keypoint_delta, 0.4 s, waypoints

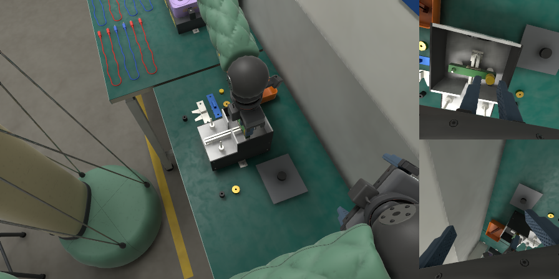R 224 507 160, 18 80 57, -58 56 -60, 110. L 35 696 401, 0 100 0, 33 0 -94, 26. Base. Camera 836, -8 88 46, 100 10 0

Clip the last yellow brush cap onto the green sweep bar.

R500500500 L482480557500499499500499499 B500500500
